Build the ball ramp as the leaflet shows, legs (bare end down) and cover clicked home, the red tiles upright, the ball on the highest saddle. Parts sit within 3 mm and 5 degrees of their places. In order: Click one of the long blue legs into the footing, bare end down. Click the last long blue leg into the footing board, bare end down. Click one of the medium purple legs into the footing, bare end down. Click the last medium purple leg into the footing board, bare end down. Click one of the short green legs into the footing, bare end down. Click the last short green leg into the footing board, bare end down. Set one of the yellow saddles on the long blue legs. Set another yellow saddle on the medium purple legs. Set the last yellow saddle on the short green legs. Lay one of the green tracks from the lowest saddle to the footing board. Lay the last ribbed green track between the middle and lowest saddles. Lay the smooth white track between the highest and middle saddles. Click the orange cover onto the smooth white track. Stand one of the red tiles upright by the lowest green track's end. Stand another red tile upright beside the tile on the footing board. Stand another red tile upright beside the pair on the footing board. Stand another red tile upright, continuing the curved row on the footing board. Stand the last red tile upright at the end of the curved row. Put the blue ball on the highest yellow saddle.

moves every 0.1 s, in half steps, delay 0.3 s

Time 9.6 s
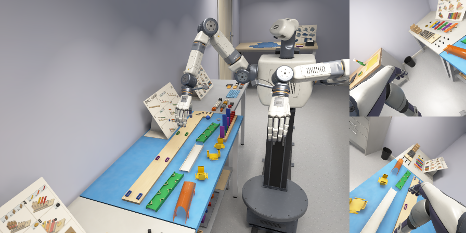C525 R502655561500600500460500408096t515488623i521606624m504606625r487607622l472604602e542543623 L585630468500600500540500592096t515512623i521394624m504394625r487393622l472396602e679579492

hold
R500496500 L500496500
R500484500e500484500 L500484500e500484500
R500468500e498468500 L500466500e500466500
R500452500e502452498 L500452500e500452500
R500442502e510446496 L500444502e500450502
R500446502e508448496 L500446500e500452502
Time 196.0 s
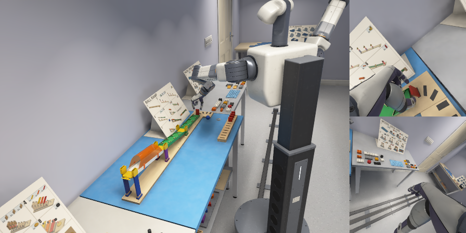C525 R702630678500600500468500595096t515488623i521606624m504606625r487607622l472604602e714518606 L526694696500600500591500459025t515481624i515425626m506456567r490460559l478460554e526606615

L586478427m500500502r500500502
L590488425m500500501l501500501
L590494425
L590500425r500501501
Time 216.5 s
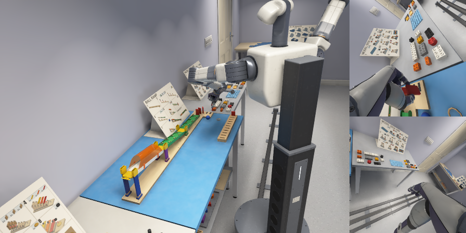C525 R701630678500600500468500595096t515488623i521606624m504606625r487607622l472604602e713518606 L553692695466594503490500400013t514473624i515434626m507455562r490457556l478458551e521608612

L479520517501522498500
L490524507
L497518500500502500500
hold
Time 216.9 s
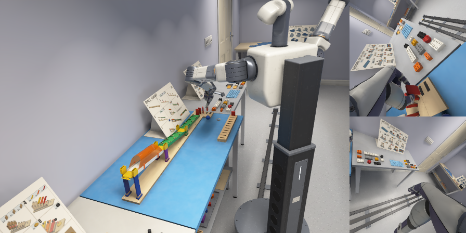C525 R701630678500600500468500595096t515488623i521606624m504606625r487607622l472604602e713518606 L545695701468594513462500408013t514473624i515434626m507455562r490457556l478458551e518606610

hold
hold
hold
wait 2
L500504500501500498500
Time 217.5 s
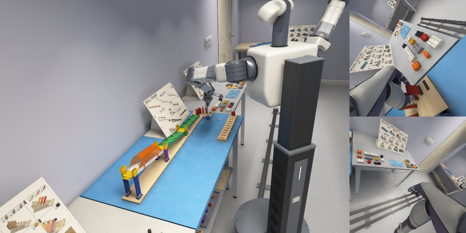C525 R702630678500600500468500595096t515488623i521606624m504606625r487607622l472604602e713518606 L544697702469594514460500408013t514473624i515434626m507455562r490457556l478458551e519607611

L500510500504500498500
L500510500
L500508500
L500506500
hold
L500504500
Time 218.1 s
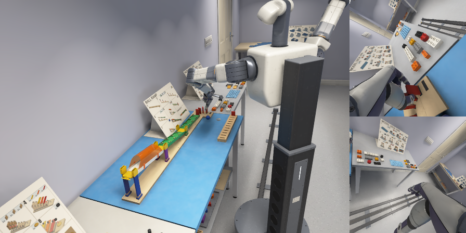C525 R702630678500600500468500595096t515488623i521606624m504606625r487607622l472604602e713518606 L544699702470594515460502408013t514473624i515434626m507455562r490457556l478458551e519609610

L500502500
hold
hold
hold
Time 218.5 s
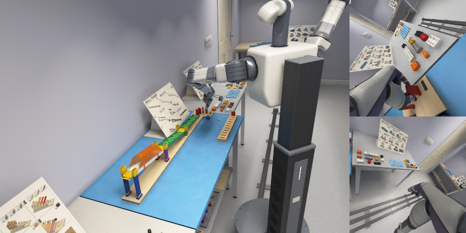C525 R702630678500600500468500595096t515488623i521606624m504606625r487607622l472604602e713518606 L544700702470594516460502408013t514473624i515434626m507455562r490457556l478458551e519610610

hold
L500500500t501494499i501507498
Lt500498500i500502500
Lt500501500i500499500
L500498500t500503500i500497500
L500486500t500505500i500495500
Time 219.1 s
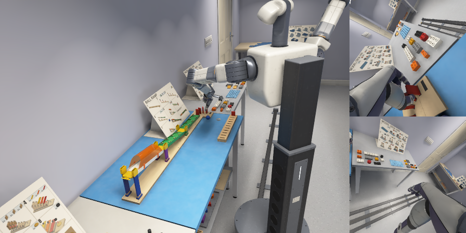C525 R702630678500600500468500595096t515488623i521606624m504606625r487607622l472604602e713518606 L545700702470594516460502408013t514473624i515434625m507455562r490457556l478458551e519610610

L500472500500498500500t500508500i500492500m500501505r500502504l500501504
L504466498500492500500t501505500i500494500m500501506r500501503l500501503
L514472491498486499500m500499507r500502507l501502506
L531480483498472496500m500500506r500501504l500501503
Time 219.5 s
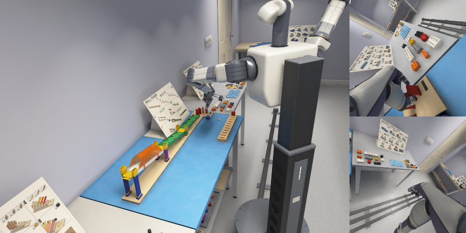C525 R702630678500600500468500595096t515488623i521606624m504606625r487607622l472604602e713518606 L545698702470594516460502408019t514477624i515430626m507455562r490457556l478458551e519609610

L541482479498460496500t500499500i500501500m499500505l500500503
L553486473499450494500m499501504r500500502l500500502
L556490470499446494500t500499500r500500502
L558494466499444494500i500501500m500500501r500500502
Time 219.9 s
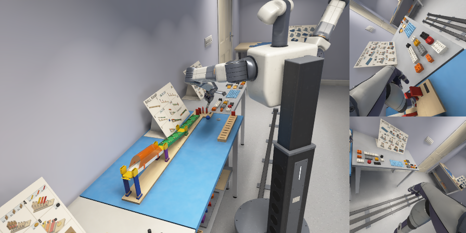C525 R701630678500600500468500595096t515488623i521606624m504606625r487607622l472604602e713518606 L548693699469595510474502404025t515481624i515425626m507456571r490460562l478460556e517607610

L560494468499442494500r500500502l500500501
L558496466499442494500
L557498468499442494500
L557500468499444494500
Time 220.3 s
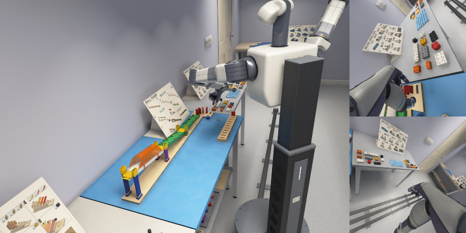C525 R702630678500600500468500595096t515488623i521606624m504606625r487607622l472604602e713518606 L559691693472596499511502401024t515480624i515426626m506457574r490460564l478460558e522610612

L557502465501444496500l501501501
L557502465502442494500
L557506465502442494500
L555506467504444495500
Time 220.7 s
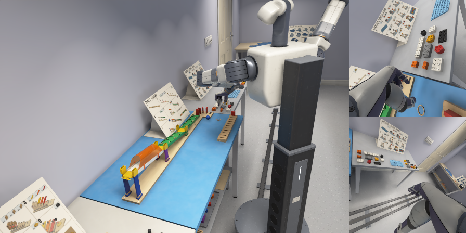C525 R702630678500600500468500595096t515488623i521606624m504606625r487607622l472604602e713518606 L571690686479597489549501413024t515480624i515426626m506457574r490460566l478460559e534614616

L554510466502446497500
L547510471502454497500
L538516476501464498500
L524522485503476500500
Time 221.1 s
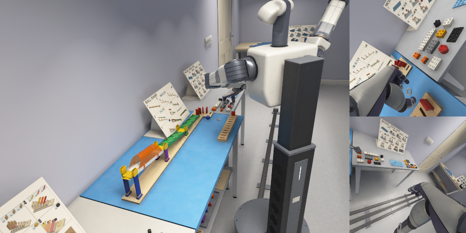C525 R702630678500600500468500595096t515488623i521606624m504606625r487607622l472604602e713518606 L583691679488598485579500439024t515480624i515426626m506457574r490460566l479461560e546619618

L513532493501486498500
L504534498
L501532498
L500518500
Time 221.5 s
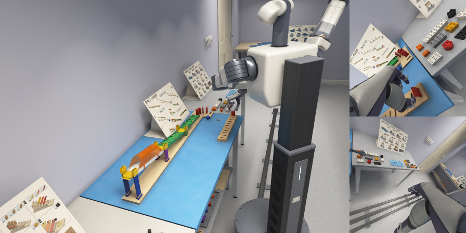C525 R702630678500600500468500595096t515488623i521606624m504606625r487607622l472604602e713518606 L590695674493599484591500459024t515480624i515426626m506457574r490460566l479461560e557623618

hold
hold
L500500500
hold
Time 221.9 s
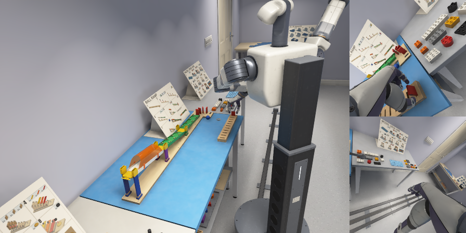C525 R702630678500600500468500595096t515488623i521606624m504606625r487607622l472604602e713518606 L590700674494598484592499460024t515480624i515426626m506457574r490460566l479461560e560625617

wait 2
L500502500500500503500t500495500i500506500
L500504500
Li500507500
Lt500496500i500507500
Lt500496500i500507500
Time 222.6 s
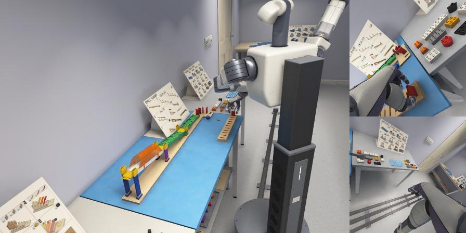C525 R701630678500600500468500595096t515488623i521606624m504606625r487607622l472604602e713518606 L590700674493598484591500460020t515478624i515429626m506457574r490460566l479461560e560625617

Lt500499500
Lt501496499i501506498l500500499
L500498500t501492498i502509497m500500497r500500497l500500498
L500486500t501490498l501500497e494500498
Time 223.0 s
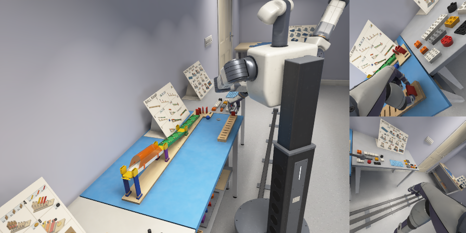C525 R702630678500600500468500595096t515488623i521606624m504606625r487607622l472604602e713518606 L590700674492598484591501460014t515475625i515434626m506457574r490460566l479461560e560626617

L499472502500502500500t501489498i501509498m500500497r500500497
L492464504500508500500m500500497r500500497l501499497
L486462509500516500500m500500497r500500497
L471460518500532500500t500491498i501510497m500500497r500500497l500500498
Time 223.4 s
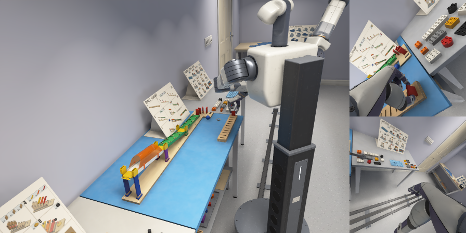C525 R702630678500600500468500595096t515488623i521606624m504606625r487607622l472604602e713518606 L590699674492598484591501460013t515475624i516436626m506456571r490460563l479461557e560626617

L462462524500546500500m500500497r500500497l500500498
L453464529500554500500
L451466531500556500500m500500497r500499498l500499498
L449470531500558500500
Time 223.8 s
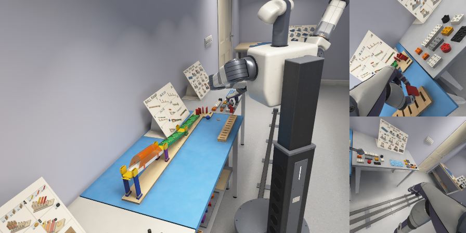C525 R702630678500600500468500595096t515488623i521606624m504606625r487607622l472604602e714518606 L586691677490598486584501445013t515474624i515436626m506456568r490460560l479461555e553622618

L450474530500560500500m500500497r499499498l500499498e421470482
L449478531500560500500
L449482531500558500500
L449488531500558500500m500499499r500498499l500499499
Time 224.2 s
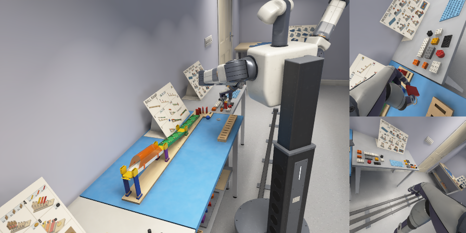C525 R702630678500600500468500595096t515488623i521606624m504606625r487607622l472604602e714518606 L576685683485598491556501417013t515474624i515436626m506456565r491459558l479460552e537614617

L449492531500558497500
L449498531500558497500
L449508531501558498500
L450522530500558500500
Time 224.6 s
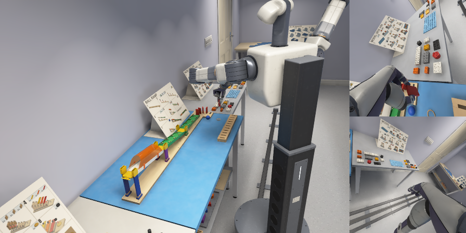C525 R702630678500600500468500595096t515488623i521606624m504606625r487607622l472604602e714518606 L566681690482598497518501402013t515474624i515436626m506456563r490458556l478459551e523608613

L450536530500556500500
L459554524501544498500
L471566518501530498500
L486562509501516498500
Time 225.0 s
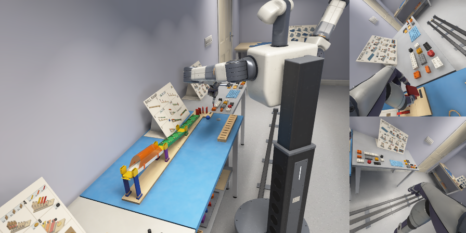C525 R701630678500600500468500595096t515488623i521606624m504606625r487607622l472604602e714518606 L556684696482598504478500403014t515474624i515436626m506455562r490457556l478458551e514604608

L495546504
L500526500500502500500
hold
hold
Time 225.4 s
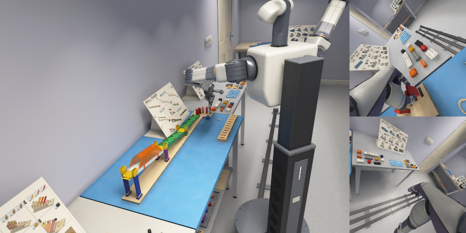C525 R701630678500600500468500595096t515488623i521606624m504606625r487607622l472604602e714518606 L551695699485599508460501409014t515474624i515436626m506455562r490457556l478458551e516608608

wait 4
L500504500500498500500
L500508503500496500500
L500510503499496502500
L502506501
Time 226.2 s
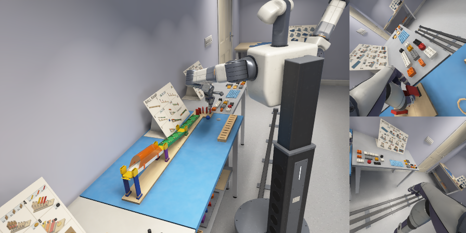C525 R702630678500600500468500595096t515488623i521606624m504606625r487607622l472604602e714518606 L551698699484598508459501409014t515474624i515436626m506455562r490457556l478458551e517610609

L500506500
L500506500
hold
hold
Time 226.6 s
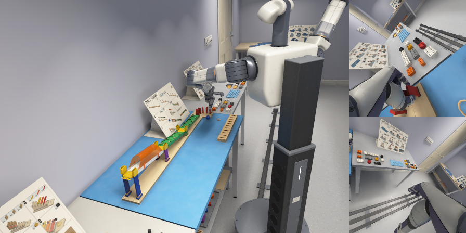C525 R702630678500600500468500595096t515488623i521606624m504606625r487607622l472604602e714518606 L551699700484598507461500408014t515474624i515436626m506455562r490457556l478458551e519611609

hold
hold
L500500500t501493498i501506498
Lt500498500i500502500
Lt500501500i500499500
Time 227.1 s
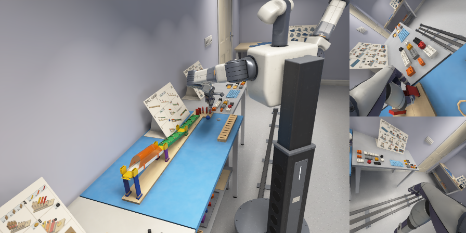C525 R702630678500600500468500595096t515488623i521606624m504606625r487607622l472604602e714518606 L551700700484598507461500408014t515474624i515436626m506455562r490457556l478458551e519612609

L500498500t500503500i500497500
L500490500t500505500i500495500
L500480500t500508500i500490500m500501505r500502504l500501504
L500468500t500504500i500493500m500501506r500501504l500501503
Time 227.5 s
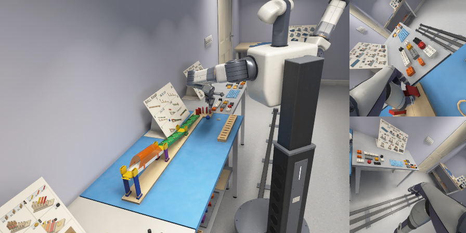C525 R702630678500600500468500595096t515488623i521606624m504606625r487607622l472604602e714518606 L551700700484598507461500408016t514476625i515435626m506455562r490457556l478458551e519611609

L500462500m500499507r500502507l501502506
L500464500t501499500m500500506l500500503
L500470500m500500505r500500504l500500503
L500484500m500501504r500500502l500500502
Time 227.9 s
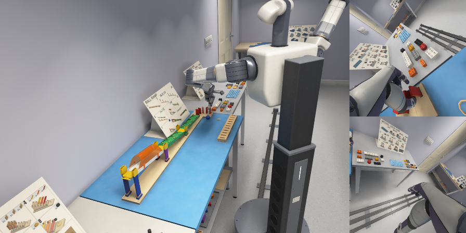C525 R702630678500600500468500595096t515488623i521606624m504606625r487607622l472604602e714518606 L551695699484598507461500408026t514482624i515426626m506456567r490459559l478459554e517609609

Lm500500502r500500502
Lm500500501
Lr500500501l500500501
Lr500500501
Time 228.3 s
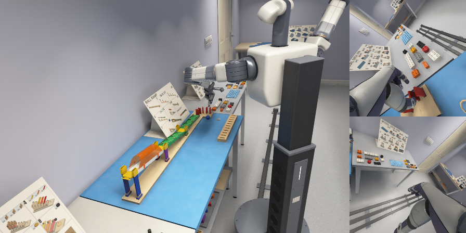C525 R702630678500600500468500595096t515488623i521606624m504606625r487607622l472604602e714518606 L551690699483598507461500408025t515481624i515425626m506456574r490459564l478460558e515606608

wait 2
Lt500503501i501496501m500500505
Lt500512501i501488501m499495523
Lt500523500i505479500m498473543l501501501
Lt500526498i506475498m497448544
Lt500520498i506482498m500445527
Li504490498m503466507
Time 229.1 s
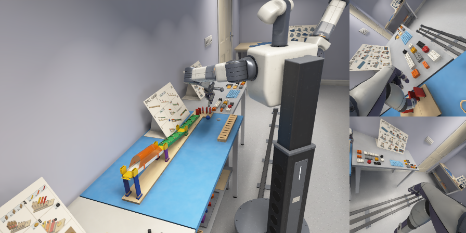C525 R702630678500600500468500595096t515488623i521606624m504606625r487607622l472604602e714518606 L551690699484598507461500408031t515485625i516420627m507456582r490460566l478460559e515606608

Lm503484499
hold
hold
hold
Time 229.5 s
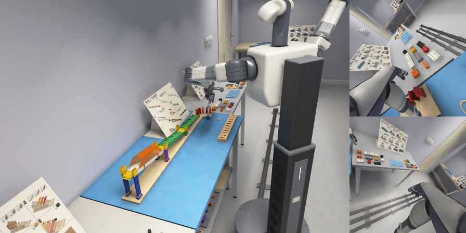C525 R702630678500600500468500595096t515488623i521606624m504606625r487607622l472604602e714518606 L551690699484598507461500408096t515512623i522395625m505400626r490460566l479461560e515606608

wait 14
L500498500498498499500t500498501i500501501m500502501
L498492496500490497500t500483501i500512501m500513500
L496486489500478497500i500513501
L492488481498462496500t500487500i501513500m500511500
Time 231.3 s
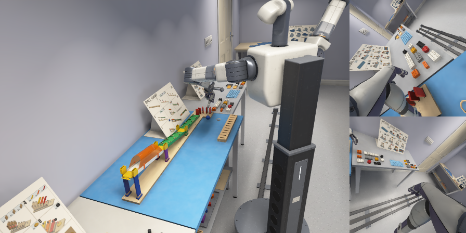C525 R702630678500600500468500595096t515488623i521606624m504606625r487607622l472604602e714518606 L551690699484598507461500408096t515512623i523394624m507394625r490460566l479461560e515606608

L490492477499450494500t500489500i501511500m500512500
L489498474499442494500i500512500m500512500
L489502474499440494500t500493500i500511500m500512500
L488506473500440493500t500496500i500505500m500505500
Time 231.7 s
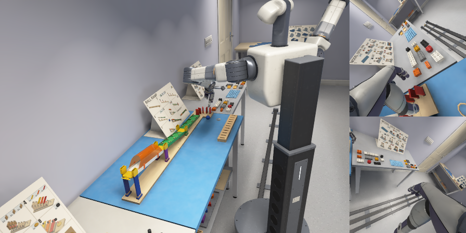C525 R702630678500600500468500595096t515488623i521606624m504606625r487607622l472604602e714518606 L550688697485599504475500403073t515496624i523408625m507407625r490460566l479461560e513605607

L489508472502440494500t500497500i500503500m500504500
L489510472502438494500t500497500
L489512472502438494500i500503500m500502500r500500499l500500499
L489514472502440494500t500498500i500501500r500501500l500500499
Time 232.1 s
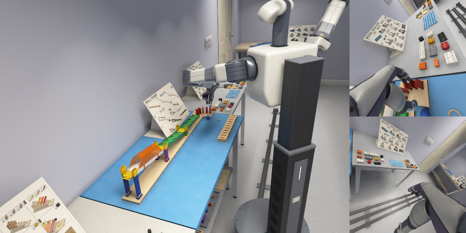C525 R702630678500600500468500595096t515488623i521606624m504606625r487607622l472604602e714518606 L548688692489599498515500401051t515487624i524421625m507421625r490460566l479461560e512609605

L489514472504440495500t500496500i500503500m500502500r500500499
L489516472504440495500t500499500i500499500m499500500r500500501l500500501
L489520472504440495500i500499500m500499500
L491522473504446495500m500499500
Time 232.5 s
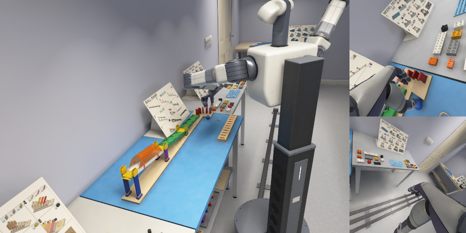C525 R702630678500600500468500595096t515488623i521606624m504606625r487607622l472604602e714518606 L546691686495600497555500416046t515484624i524423625m507423625r490460566l479461559e514613605

L493524477504452498500
L495528484503466500500
L497530490500480500500r500500499
L498520496500492500500
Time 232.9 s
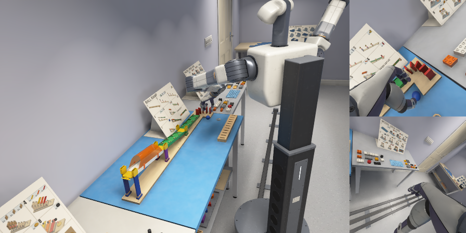C525 R702630678500600500468500595096t515488623i521606624m504606625r487607622l472604602e714518606 L544694680500600499584500445045t515483624i524423625m506422625r490460567l479461560e517618605

hold
hold
hold
hold
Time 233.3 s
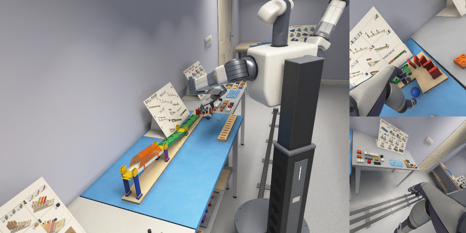C525 R702630678500600500468500595096t515488623i521606624m504606625r487607622l472604602e714518606 L543699678500600500592500460046t515483624i524423625m506422625r490460566l479461560e520622605

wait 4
L500516500
L500532500
L500540500
L500532500
L500518500
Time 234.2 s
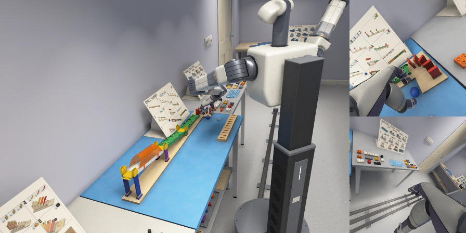C525 R702630678500600500468500595096t515488623i521606624m504606625r487607622l472604602e714518606 L543701678500600500592500460046t515483624i524423625m506422625r490460566l479461560e520622605

L500506500
hold
hold
hold
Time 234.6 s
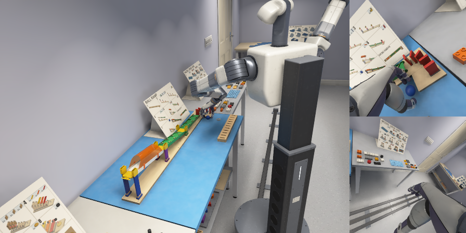C525 R702630678500600500468500595096t515488623i521606624m504606625r487607622l472604602e714518606 L543707678500600500592500460046t515483624i524423625m506422625r490460566l479461560e523625605

Lt500495500i500505500m500505500
L500502500
Lt500495500i500505500m500505500
Lt500496500i500505500m500505500
Lt500496500i500505500m500505500
Lt500496500i500505500m500505500
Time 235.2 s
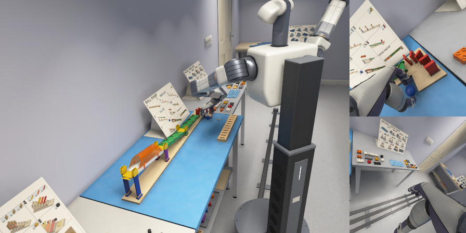C525 R702630678500600500468500595096t515488623i521606624m504606625r487607622l472604602e714518606 L543707678500600500592500460037t515479624i524427625m506427625r490460566l479461560e523625605

Lt500496500i500505500m500505500
Lt499500500i500506500m500505500
Lt500496499i500502499m500501499l500500499
Lt501490498i499503499m500502499r500500498l500500498
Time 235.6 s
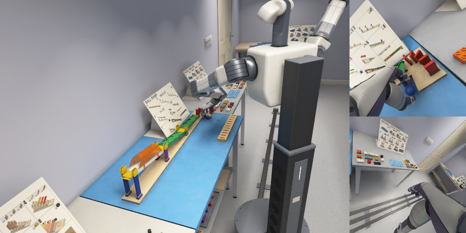C525 R702630678500600500468500595096t515488623i521606624m504606625r487607622l472604602e714518606 L543707678500600500592500460028t515476625i524432626m506432625r490460566l479461560e523625605

L500494500t502483496i499504498m500504498r500500497l501500497
L500486500i499506498m500506498r500500497
L500486500t501485496i499508498m500508497r500500497l501499497
Lr500500497
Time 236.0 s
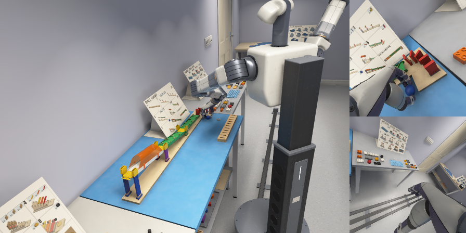C525 R702630678500600500468500595096t515488623i521606624m504606625r487607622l472604602e714518606 L543707678500600500592500460026t515475624i524434625m506433625r490460565l478461559e523625605

Lr500500497l500500498
Lr500500497l500500498
hold
L496494492500498500500r500499497l500499498
